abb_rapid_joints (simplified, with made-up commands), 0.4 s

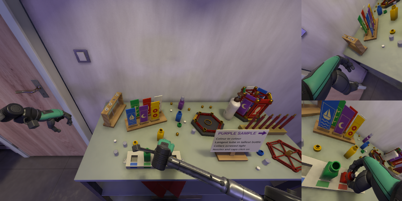R joints 23 27 -67 106 -6 -86 83, 378 -52 881, -1 -1 -100, 96 -29 0, 20, tips 11 28 124, 25 62 125, 7 65 125, -10 43 56, -22 41 51. L joints 40 73 -57 76 109 -41 -47, 484 459 968, 1 0 -100, -86 50 -1, 39, tips 15 -20 124, 24 -74 126, 6 -73 125, -10 -40 66, -21 -39 60. Torso joints 423. Base. Head 0 40. Camera 87 1 1491, 76 0 -65, 0 -100 0
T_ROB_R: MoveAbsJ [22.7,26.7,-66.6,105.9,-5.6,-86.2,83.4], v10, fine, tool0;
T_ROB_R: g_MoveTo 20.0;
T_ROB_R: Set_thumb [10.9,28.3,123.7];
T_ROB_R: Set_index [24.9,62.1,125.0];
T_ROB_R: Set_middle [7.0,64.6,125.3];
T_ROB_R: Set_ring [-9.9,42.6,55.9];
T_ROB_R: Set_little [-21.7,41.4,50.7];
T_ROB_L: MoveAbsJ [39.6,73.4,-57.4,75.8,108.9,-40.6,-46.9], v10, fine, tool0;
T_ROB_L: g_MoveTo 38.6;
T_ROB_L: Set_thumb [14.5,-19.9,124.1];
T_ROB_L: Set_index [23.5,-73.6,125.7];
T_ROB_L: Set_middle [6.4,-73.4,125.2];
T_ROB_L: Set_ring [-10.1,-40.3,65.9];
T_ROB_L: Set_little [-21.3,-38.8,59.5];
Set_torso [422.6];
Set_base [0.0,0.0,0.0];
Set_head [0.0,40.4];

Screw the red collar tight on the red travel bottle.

T_ROB_R: MoveAbsJ [23.1,26.4,-67.2,105.6,-5.7,-87.2,84.7], v10, fine, tool0;
T_ROB_R: g_MoveTo 4.8;
T_ROB_R: Set_thumb [23.3,53.8,114.6];
T_ROB_R: Set_index [21.8,49.5,120.6];
T_ROB_R: Set_middle [5.0,50.0,119.5];
T_ROB_R: Set_ring [-10.4,42.2,56.5];
T_ROB_R: Set_little [-21.3,41.4,50.7];
T_ROB_L: MoveAbsJ [39.6,73.6,-57.5,76.1,108.9,-40.5,-46.8], v10, fine, tool0;
T_ROB_L: g_MoveTo 38.5;
T_ROB_L: Set_thumb [14.7,-20.0,124.1];
T_ROB_L: Set_middle [6.3,-73.5,125.1];
T_ROB_L: Set_ring [-10.2,-40.4,65.4];
T_ROB_L: Set_little [-21.2,-38.9,60.0];
